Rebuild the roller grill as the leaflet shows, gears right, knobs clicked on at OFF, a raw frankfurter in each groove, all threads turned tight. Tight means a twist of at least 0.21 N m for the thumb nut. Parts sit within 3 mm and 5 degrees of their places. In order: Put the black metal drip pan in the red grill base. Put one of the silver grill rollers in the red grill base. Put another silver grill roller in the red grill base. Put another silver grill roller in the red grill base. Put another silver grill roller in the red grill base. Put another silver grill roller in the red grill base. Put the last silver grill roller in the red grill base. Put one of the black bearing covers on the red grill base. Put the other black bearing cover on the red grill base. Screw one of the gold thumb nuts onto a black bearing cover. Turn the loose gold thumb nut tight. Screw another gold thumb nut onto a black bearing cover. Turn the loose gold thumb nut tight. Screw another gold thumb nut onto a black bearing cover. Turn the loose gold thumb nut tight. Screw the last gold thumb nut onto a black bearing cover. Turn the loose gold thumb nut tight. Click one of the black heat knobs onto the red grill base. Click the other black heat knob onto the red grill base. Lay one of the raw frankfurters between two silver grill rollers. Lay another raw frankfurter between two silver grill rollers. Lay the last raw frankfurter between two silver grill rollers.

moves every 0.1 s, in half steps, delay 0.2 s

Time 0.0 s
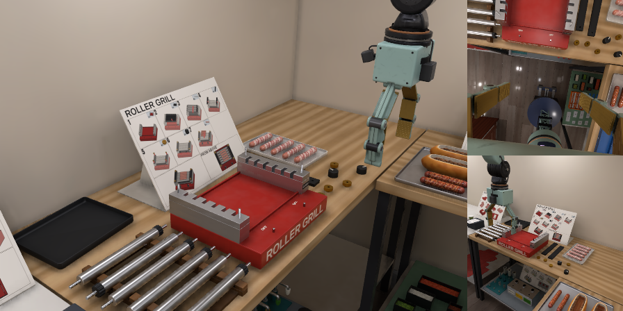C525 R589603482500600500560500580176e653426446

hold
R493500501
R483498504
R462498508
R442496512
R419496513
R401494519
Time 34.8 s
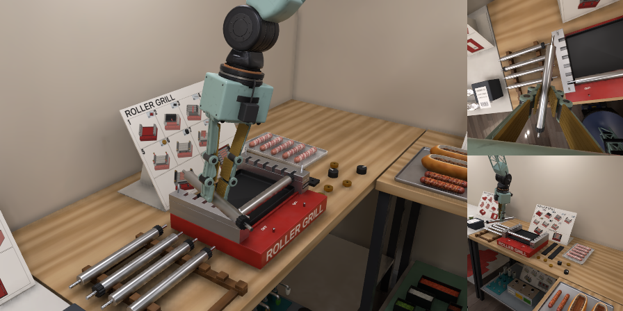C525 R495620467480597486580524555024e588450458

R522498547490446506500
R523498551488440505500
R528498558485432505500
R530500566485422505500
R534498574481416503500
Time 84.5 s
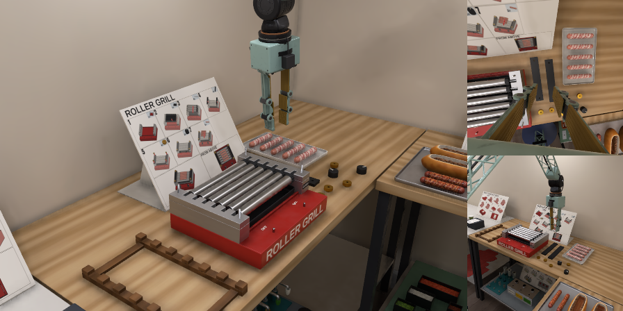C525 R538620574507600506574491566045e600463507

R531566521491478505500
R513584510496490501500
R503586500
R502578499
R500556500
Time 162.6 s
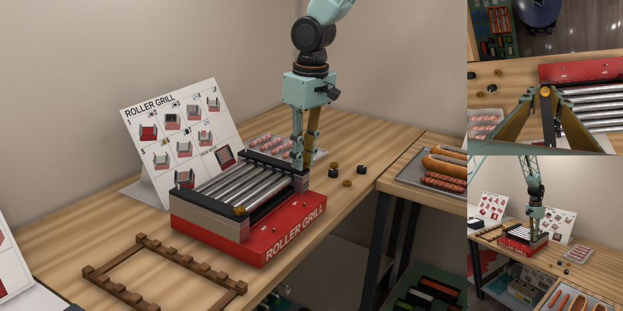C525 R551633533500600500423500436026e604451493

R500500500500584500500
R500500500500584500500
R500500500500584500500
R500500500500584500500
R500500500498584501500
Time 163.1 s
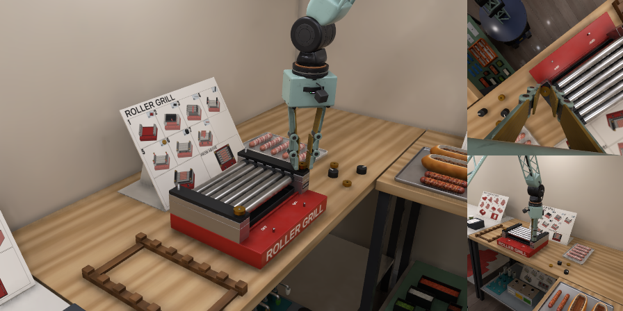C525 R551633533500600500400500493026e604451493

R500500500500584500500
R500500500500584500500
R500500500500584500500
R500500500498586501500
R500500500498586501500
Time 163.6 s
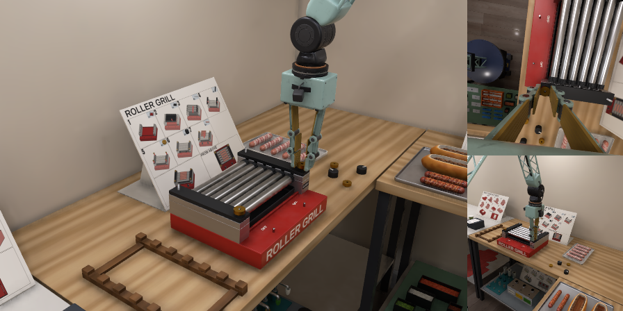C525 R551633533500600501423500564026e604451493

R500500500500584500500
R500500500500584497500
R500500500500584500500
R500500500500584500500
R500500500498586501500
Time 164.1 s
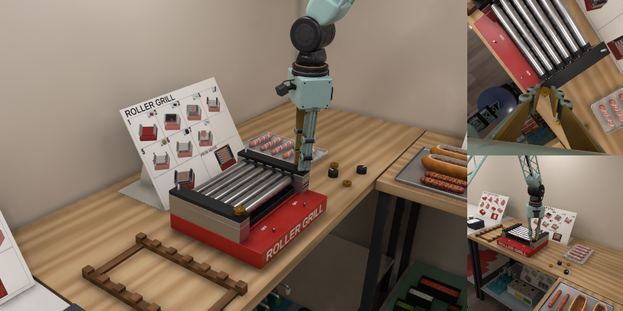C525 R551633533501600500490500600026e604451493

R500500500500586500500
R500500500500584500500
R500500500500584500500
R500500500500584500500
R500500500500586500500
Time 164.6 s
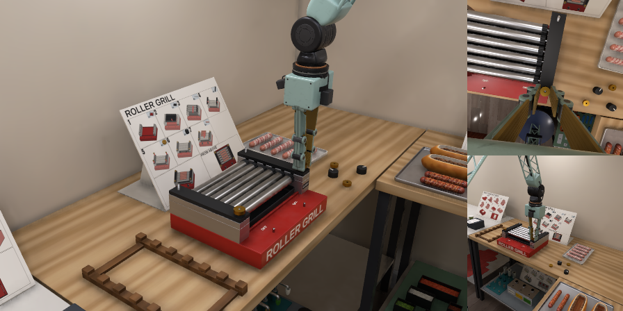C525 R551633533500600500563500578026e604451494

R500500500498586501500
R500500500500584500500
R500500500500584500500
R500500500500584500500
R500500500498586501500
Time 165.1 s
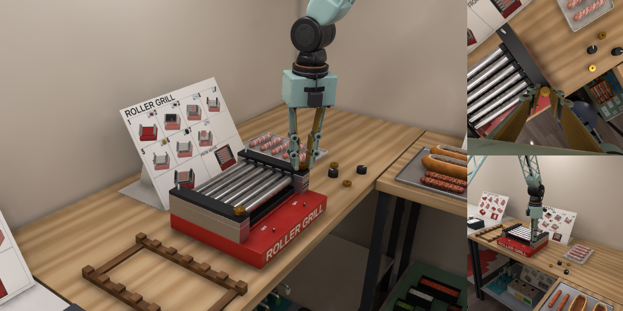C525 R551633533500600500599500512026e604451493

R500500500500586500500
R500500500500586500500
R500500500498584501500
R500500500498584501500
R500500500500584500500
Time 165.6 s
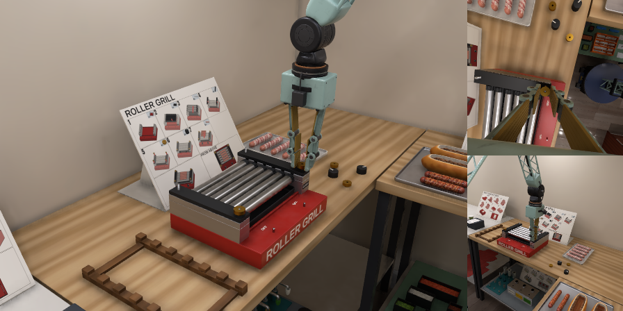C525 R551633533500600500579500439026e604451493

R500500500502584499500
R500500500500584500500
R500500500498584501500
R500500500500586500500
R500500500500584497510
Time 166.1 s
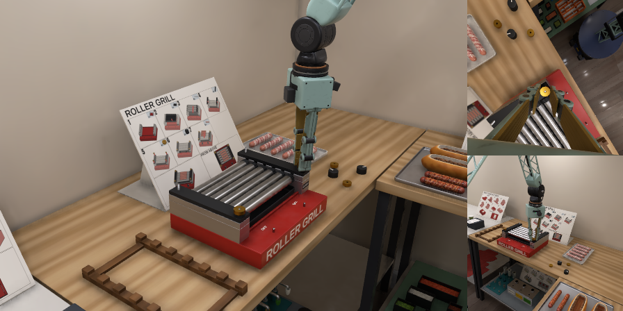C525 R551633533500600500522500402026e604451494

R500500500500564500507
R500500500500532500500
hold
hold
hold
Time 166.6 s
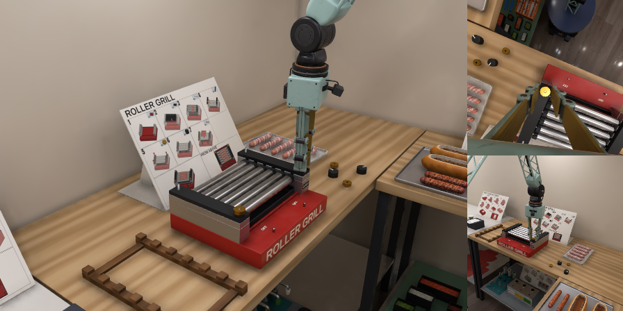C525 R551633533500600500462500408034e604451494

R500500500500494500500
R500500500500466500500
R500500500500434500500
R500500500500416500500
R500500500500414500500
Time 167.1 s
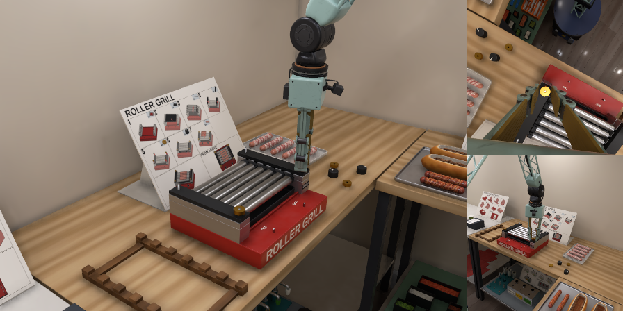C525 R551634533500600500471500404034e604451494

R500500500498414501500
R500500500498414501500
R500500500500414500500
R500500500500416500500
R500500500500414500500
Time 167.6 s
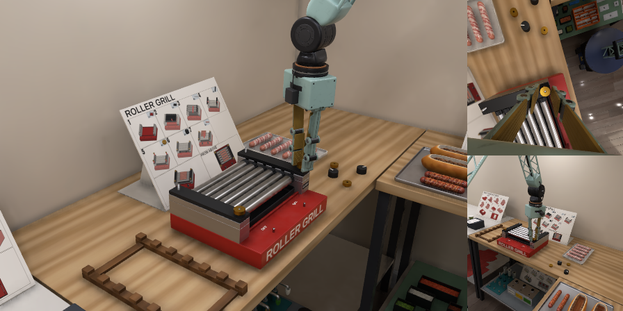C525 R551634533500600500553500415034e604451494

R500500500500414500500
R499500498500414500500
R500500500500414500500
R501500502500414500500
R500500500500416500500
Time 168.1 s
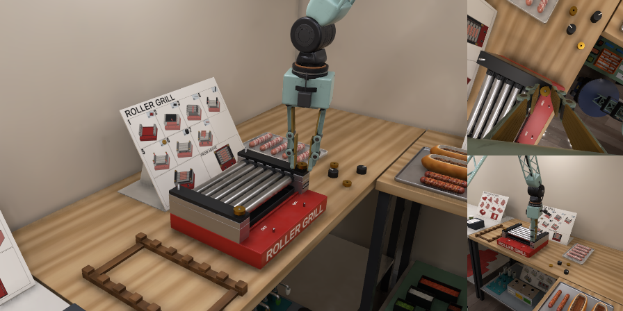C525 R550634533500600500595500469034e604451494

R500500500500416500500
R500500500500414500500
R500500500500414500500
R500500500500414500500
R500500500500414500500
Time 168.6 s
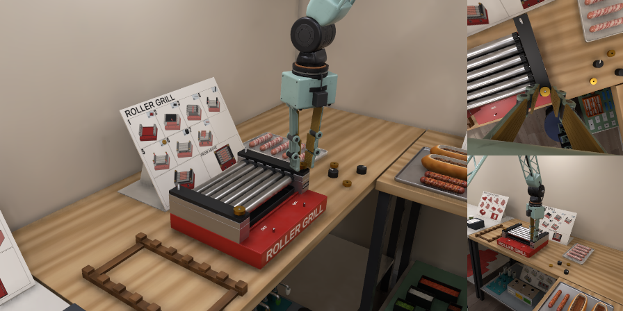C525 R551634533500600500585500552034e604451494

R500500500500414500500
R500500500500416500500
R500500500500416500500
R500500500500416500500
R500500500500414500500
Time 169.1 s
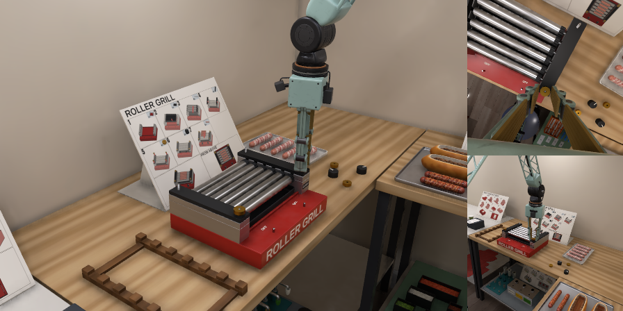C525 R551634533500600500524500597034e604451494

R500500500500414500500
R500500500500414500500
R500500500500414500500
R500500500500414500500
R500500500500416500500
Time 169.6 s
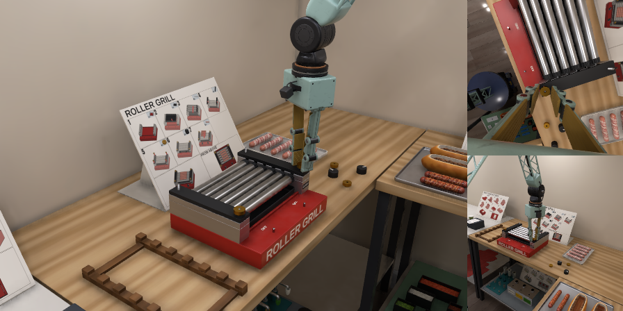C525 R551634533500600500449500586034e604451494

R500500500500416500500
R500500500500414500500
R500500500500414500500
R500500500500414500500
R500500500500416500500
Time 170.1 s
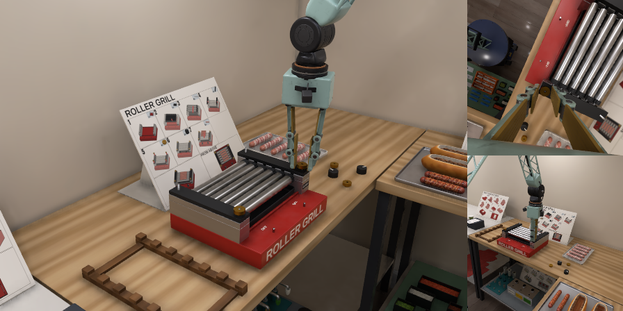C525 R551634533500600500403500525034e604451494

R500500500500418500466
R500500500500442500500
hold
R500500500500496500500
hold
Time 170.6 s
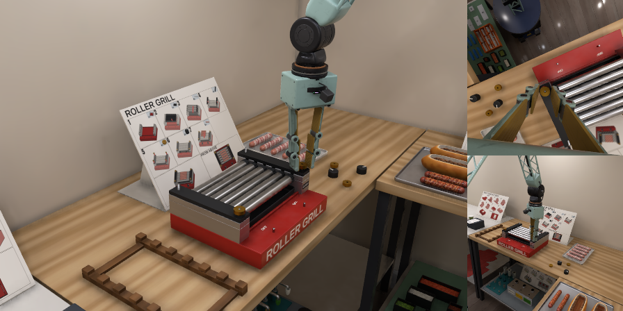C525 R550634533500600500408500461030e604451493

hold
R500500500500502500500
R500500500500528500500
R500500500500562500500
R500500500500582500500
R500500500500586500500
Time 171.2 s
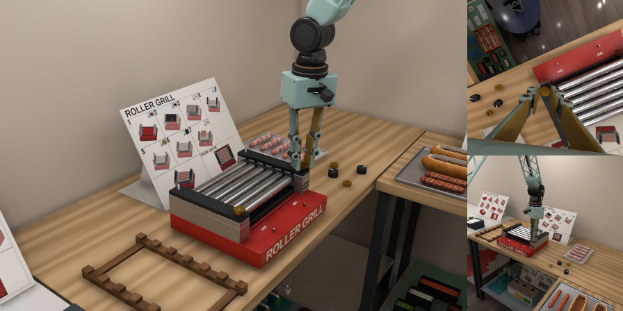C525 R551634533500600500405500468026e604451494

R500500500500586500500
R500500500500586500500
R500500500500586500500
R500500500500584500500
R500500500500584500500
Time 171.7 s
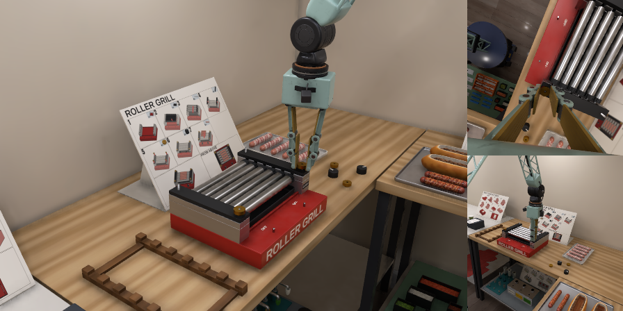C525 R551634533500600500410500543026e604451494

R500500500500586500500
R500500500500586500500
R500500500500586500500
R500500500500586500500
R500500500500586500500
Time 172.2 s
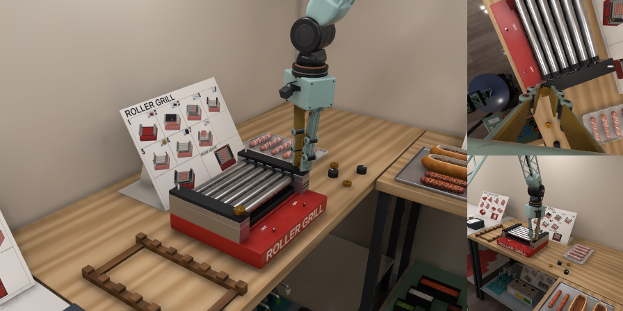C525 R551634533500600500466500594026e604451494

R500500500500584500500
R500500500500584500500
R500500500500586500500
R500500500500586500500
R500500500500586500500
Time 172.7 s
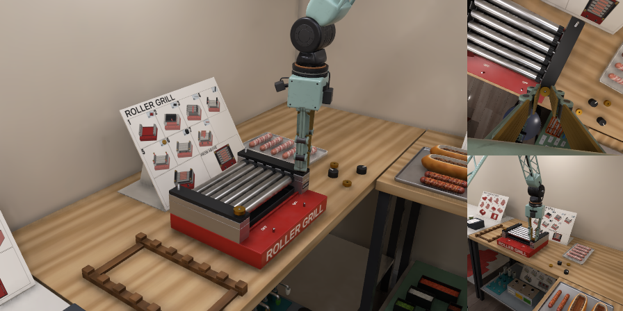C525 R551634533500600500541500591026e604451494

R500500500500586500500
R500500500500586500500
R500500500500584500500
R500500500500584500500
R500500500500586500500
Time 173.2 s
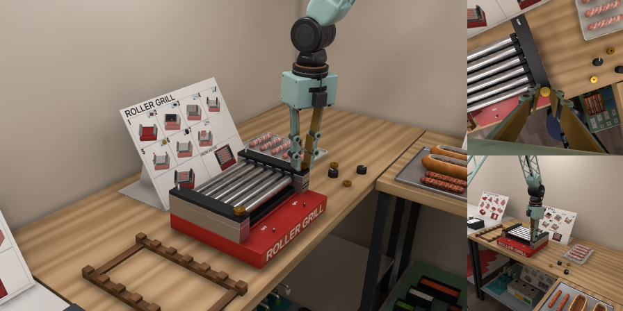C525 R551634533500600500594500535026e604451494

R500500500500586500500
R500500500500586500500
R500500500500586500500
R500500500500586500500
R500500500500586500500
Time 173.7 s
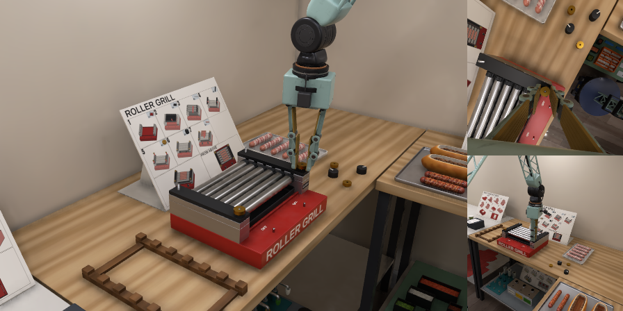C525 R551634533500600500591500459026e604451494

R500500500500586500500
R500500500500586500500
R500500500500584500500
R500500500498584501500
R500500500498586501500
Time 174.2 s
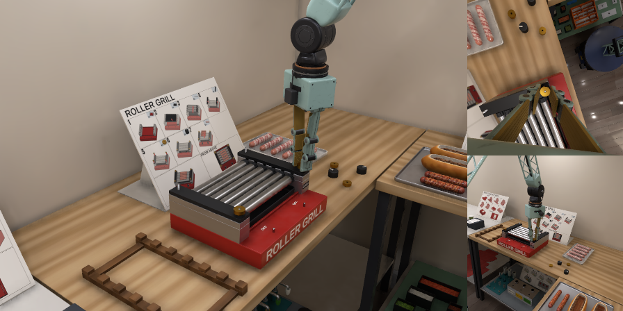C525 R551634533500600500536500407026e604451493

R500500500500586500510
R500500500500564500507
R500500500500530500500
hold
hold
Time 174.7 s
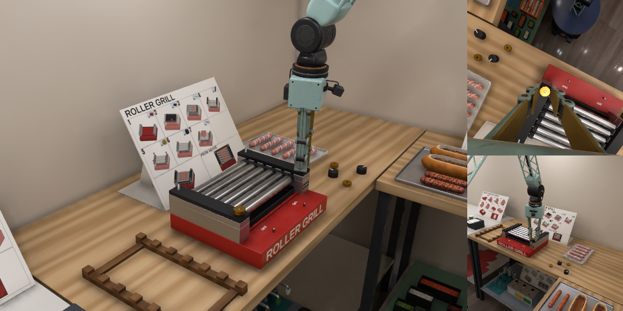C525 R550634533500600500465500406036e604451494

hold
R500500500500494500500
R500500500500464500500
R500500500500434500500
R500500500500418500500
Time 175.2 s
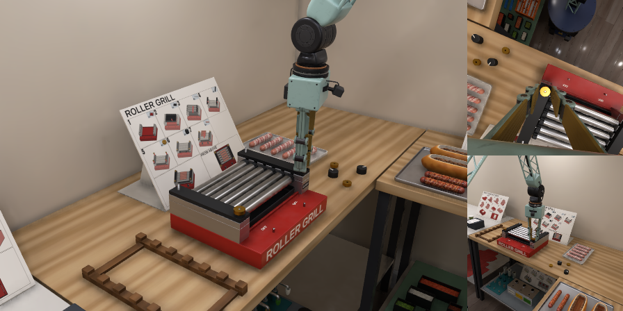C525 R551634533500600500463500407033e604451494

R500500500500414500500
R500500500500414500500
R500500500500414500500
R500500500500414500500
R500500500500414500500
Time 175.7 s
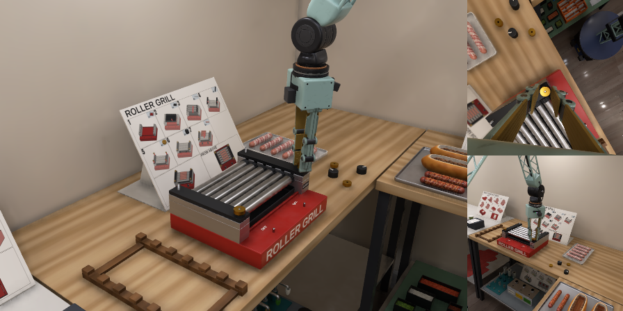C525 R551634533500600500531500405033e604451494

R500500500500414500500
R500500500502416499500
R500500500502416499500
R500500500500414500500
R500500500500414500500
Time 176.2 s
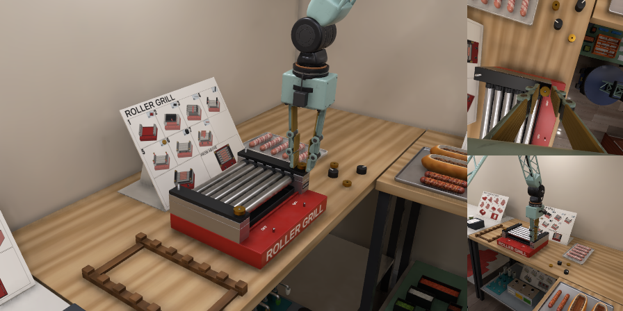C525 R551634533500600500589500455033e604451494

R500500500500414500500
R499498498500416500500
R500500500500416500500
R500500500500414500500
R500500500500414500500
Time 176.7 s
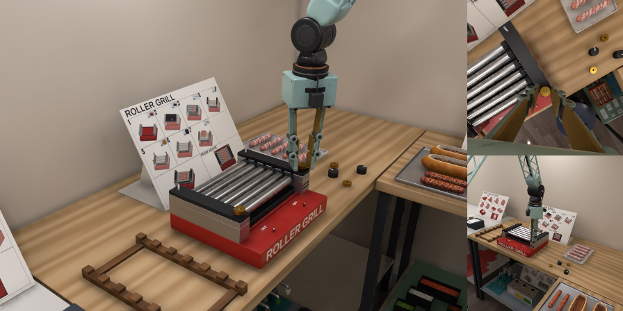C525 R551634533500600500597500523033e604451494

R501500502500414500500
R500500500500414500500
R500500500500414500500
R500500500502416499500
R500500500502416499500
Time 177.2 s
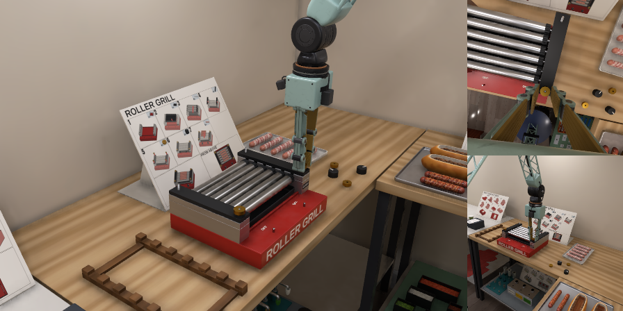C525 R551634533500600500546500589033e604451494

R500500500500414500500
R500500500500414500500
R500500500500416500500
R499500498500416500500
R500500500500414500500
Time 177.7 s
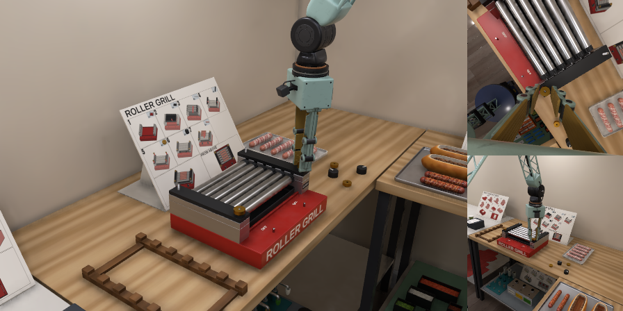C525 R551634533500600500470500595033e604451494

R501500502500414500500
R500500500500414500500
R500500500500416500500
R500500500500416500500
R500500500500416500500
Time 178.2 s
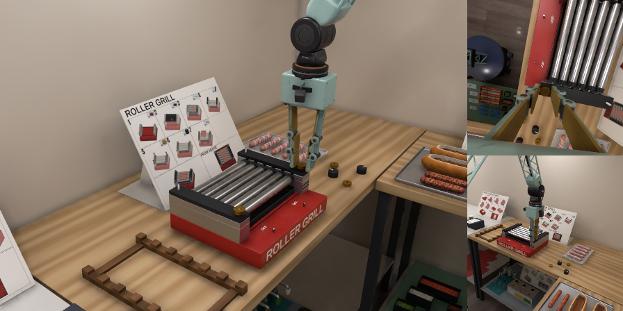C525 R551634533500600500411500546033e604451494

R500500500500414500500
R500500500500416500466
R500500500500442500500
R500500500500476500500
hold
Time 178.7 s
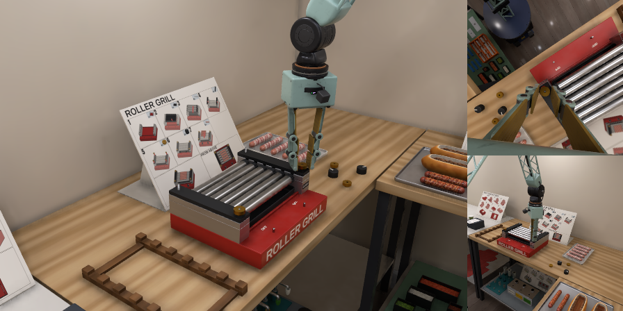C525 R550634533500600500402500478033e604451494

hold
hold
R500500500500504500500
R500500500500528500500
R500500500500560500500
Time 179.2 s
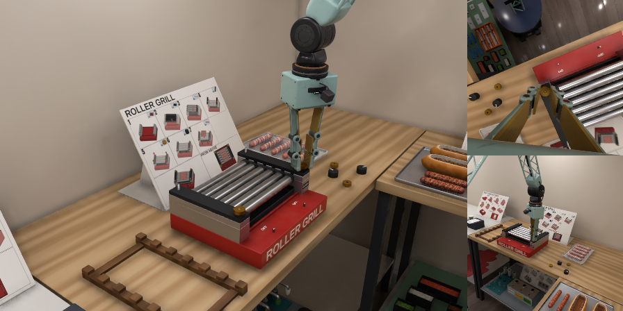C525 R551634533500600500408500461025e604451494

R500500500500582500500
R500500500500586500500
R500500500500586500500
R500500500500586500500
R500500500500586500500
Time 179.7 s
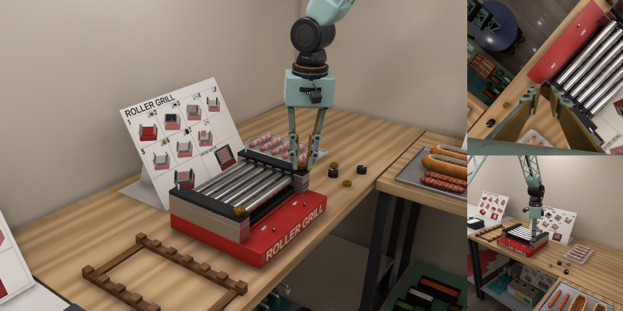C525 R551634533500600500401500513025e604451494

R500500500500584500500
R500500500500584500500
R500500500500586500500
R500500500500586500500
R500500500500586500500
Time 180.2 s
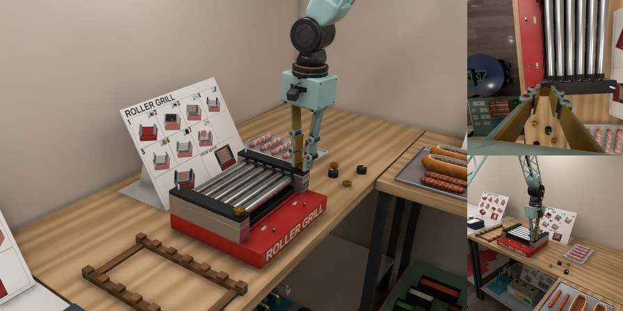C525 R551634533500600500432500574025e604451494

R500500500500586500500
R500500500500586500500
R500500500500586500500
R500500500500584500500
R500500500500586500500
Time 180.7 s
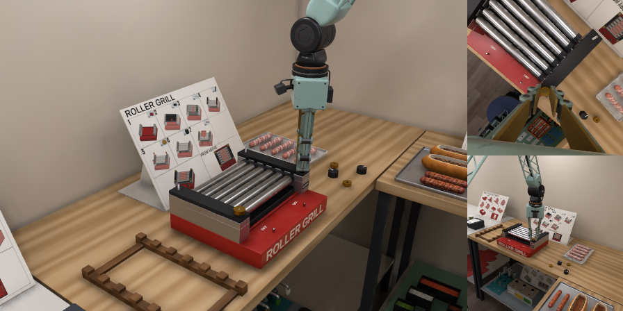C525 R551634533500600500504500600025e604451494

R500500500500586500500
R500500500500586500500
R500500500500584500500
R500500500500586500500
R500500500500586500500
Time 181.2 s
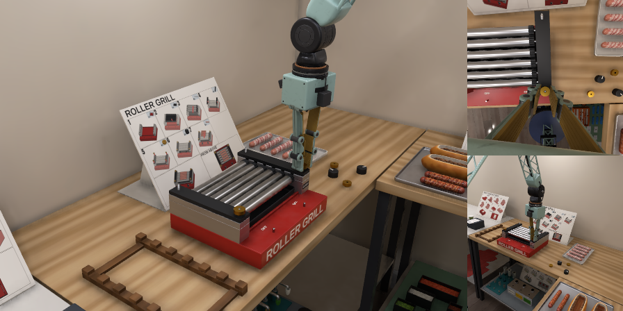C525 R551634533500600500578500562025e604451494

R500500500500586500500
R500500500500584500500
R500500500500584500500
R500500500500586500500
R500500500500586500500
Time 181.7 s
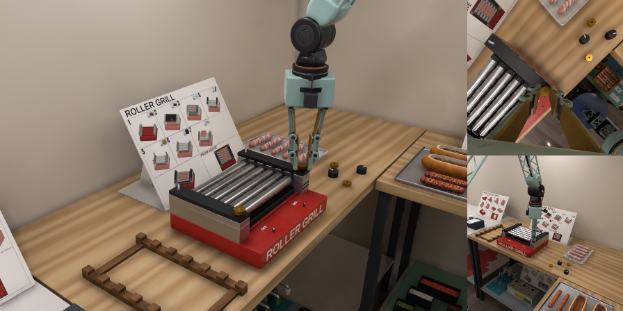C525 R551634533500600500600500497025e604451494

R500500500500586500500
R500500500500586500500
R500500500500586500500
R500500500500584500500
R500500500500584500500
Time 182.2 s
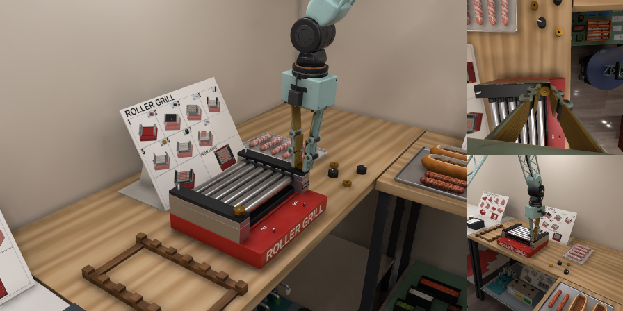C525 R551634533500600500563500422025e604451494

R500500500500586500500
R500500500500586500500
R500500500500586500510
R500500500500564500509
R500500500500530500500
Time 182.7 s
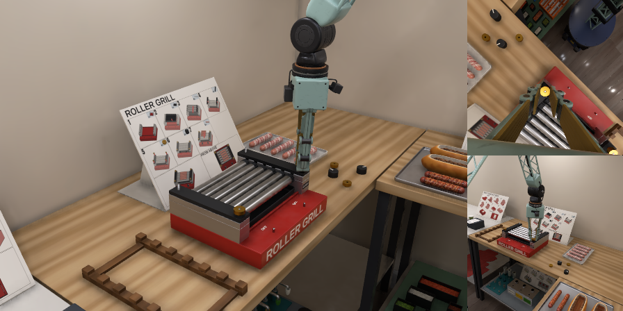C525 R551634533500600500490500400025e604451494

hold
hold
hold
R500500500500464500500
R500500500500430500500
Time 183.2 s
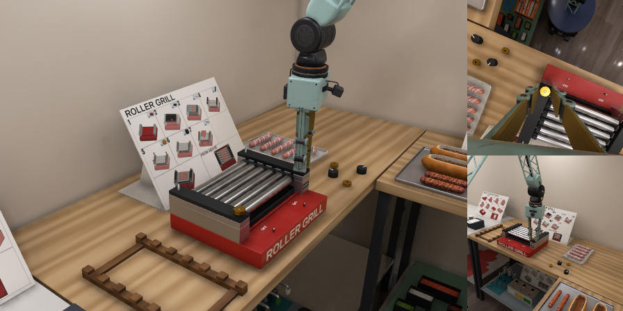C525 R551634533500600500462500408034e604451494

R500500500500414500500
R500500500500414500500
R500500500500414500500
R500500500500416500500
R500500500500416500500
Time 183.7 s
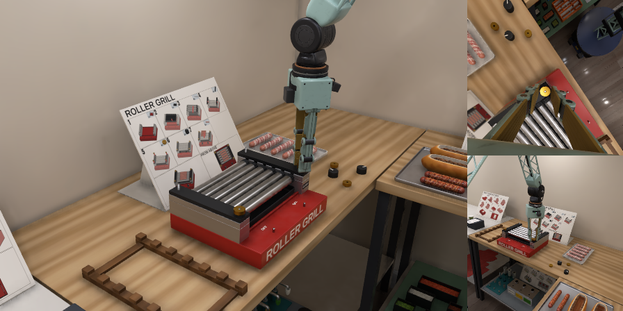C525 R551634533500600500524500403034e604451494

R500500500500414500500
R500500500500414500500
R500500500500414500500
R500500500500414500500
R500500500500414500500
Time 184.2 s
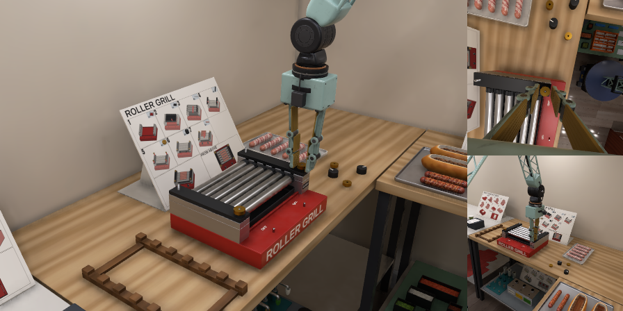C525 R551634533500600500585500448034e604451494

R500500500500416500500
R500500500500416500500
R500500500500414500500
R500500500500414500500
R500500500500416500500
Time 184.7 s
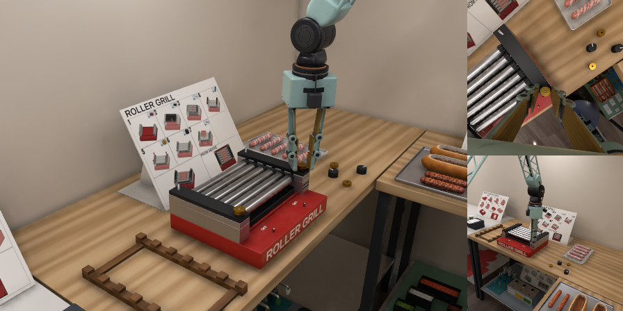C525 R551634533500600500597500523034e604451494

R500500500500416500500
R500500500500414500500
R500500500500414500500
R500500500500414500500
R500500500500416500500
